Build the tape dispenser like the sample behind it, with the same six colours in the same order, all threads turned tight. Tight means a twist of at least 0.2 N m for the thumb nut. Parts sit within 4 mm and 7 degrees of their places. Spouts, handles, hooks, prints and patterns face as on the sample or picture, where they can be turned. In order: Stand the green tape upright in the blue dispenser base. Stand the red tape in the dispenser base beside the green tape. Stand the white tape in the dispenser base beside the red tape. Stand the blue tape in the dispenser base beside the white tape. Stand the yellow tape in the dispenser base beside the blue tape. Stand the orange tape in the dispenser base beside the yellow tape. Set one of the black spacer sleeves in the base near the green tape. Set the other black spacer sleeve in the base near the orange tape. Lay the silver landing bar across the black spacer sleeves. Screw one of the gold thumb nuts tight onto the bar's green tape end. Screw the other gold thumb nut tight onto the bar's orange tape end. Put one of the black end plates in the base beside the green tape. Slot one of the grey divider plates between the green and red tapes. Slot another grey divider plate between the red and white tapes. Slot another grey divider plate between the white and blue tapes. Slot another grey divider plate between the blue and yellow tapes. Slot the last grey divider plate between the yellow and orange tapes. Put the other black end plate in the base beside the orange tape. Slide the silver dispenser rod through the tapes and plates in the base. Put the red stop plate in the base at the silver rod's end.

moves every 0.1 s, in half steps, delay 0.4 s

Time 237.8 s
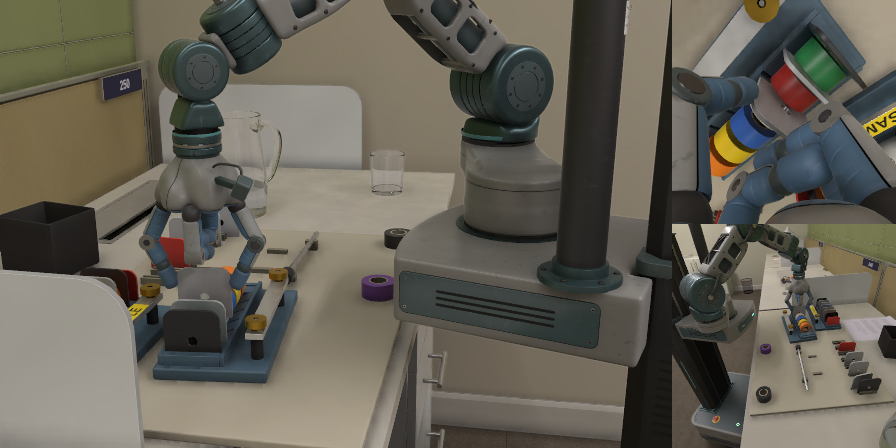C516 R456589502499600500400499508065t500459658i483500623m500543658r522500594e513491532

hold
hold
R500500500501500502500
R500502500
R502504499
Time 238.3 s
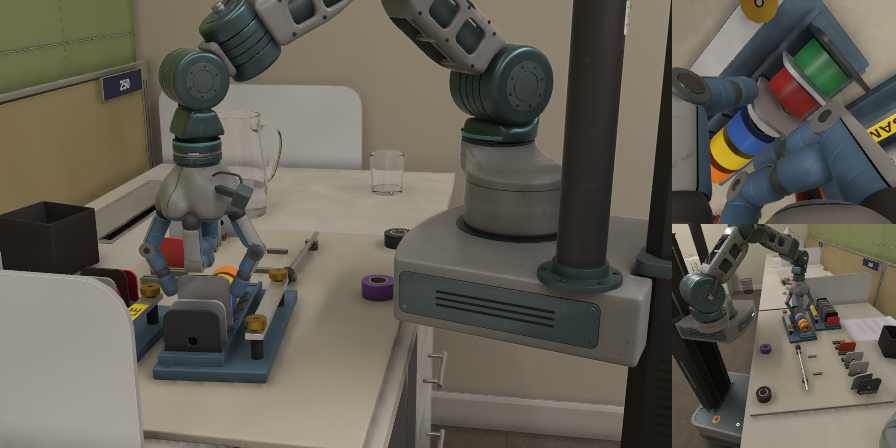C516 R456591502499600500400499508065t500459658i483500623m500543658r522500594e512492532

R500506500e493492501
R500510500
R500512500
R500510500
R500510500
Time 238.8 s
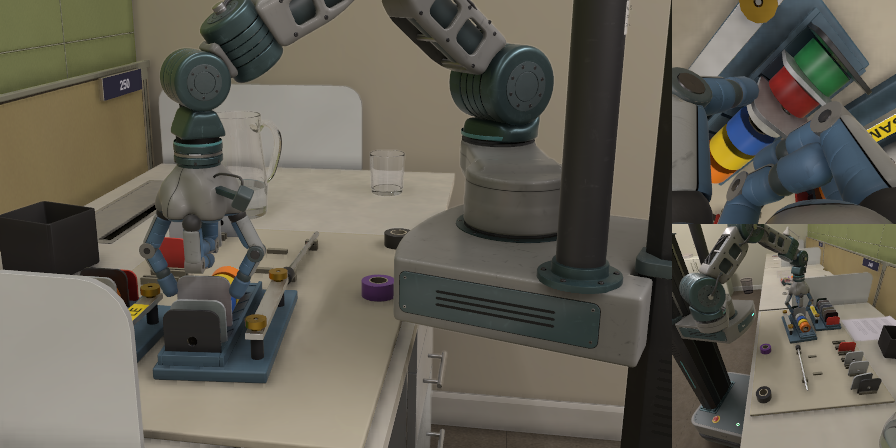C516 R456591501499600500400499508065t500459658i483500623m500543658r522500594e513492531

R500512500
R500510500
hold
R500500500
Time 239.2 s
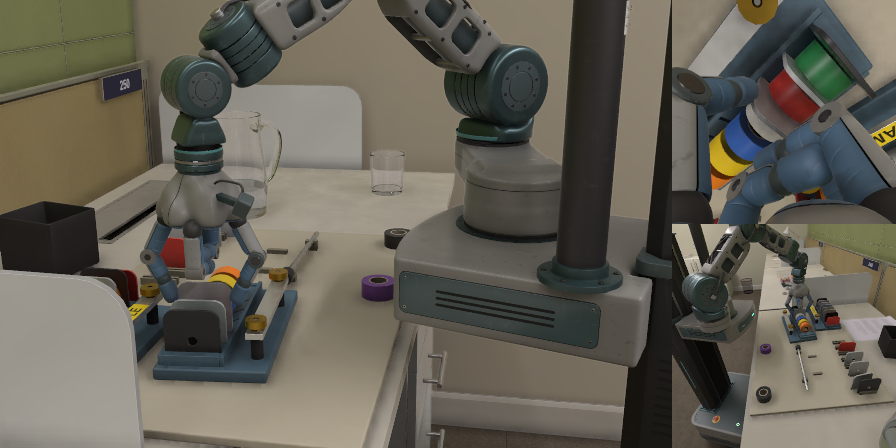C516 R456594502499600500400499508065t500459658i483500623m500543658r522500594e511492531

hold
hold
R500500500t500488500m500510500
Rt500480499m500513500
